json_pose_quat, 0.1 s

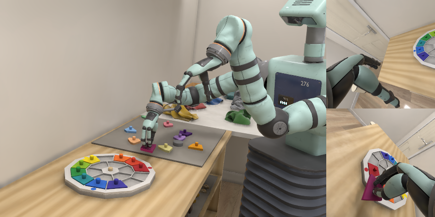R 524 -265 83, -2 -1 -100, 83 56 -2, 5, tips 12 29 104, 20 45 105, 5 49 105. L 575 52 326, 0 0 -100, -100 0 0, 81, tips 13 10 103, 18 -89 104, 3 -89 105. Base. Camera 1074 733 504, -50 -83 -24, -87 50 8
{"right": {"position": [0.524, -0.265, 0.083], "rotation": [0.005, -0.469, -0.883, 0.006], "gripper": 0.005, "thumb": [0.012, 0.029, 0.104], "index": [0.020, 0.045, 0.105], "middle": [0.005, 0.049, 0.105]}, "left": {"position": [0.575, 0.052, 0.326], "rotation": [0.000, -0.707, 0.707, 0.002], "gripper": 0.081, "thumb": [0.013, 0.010, 0.103], "index": [0.018, -0.089, 0.104], "middle": [0.003, -0.089, 0.105]}, "base": [0.000, 0.000, 0.000]}

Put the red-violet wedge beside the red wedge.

{"right": {"position": [0.566, -0.209, 0.081], "rotation": [0.001, -0.473, -0.881, 0.004], "gripper": 0.000, "thumb": [0.013, 0.041, 0.100], "index": [0.019, 0.039, 0.103], "middle": [0.005, 0.043, 0.102]}, "left": {"rotation": [0.000, -0.707, 0.707, 0.001]}}
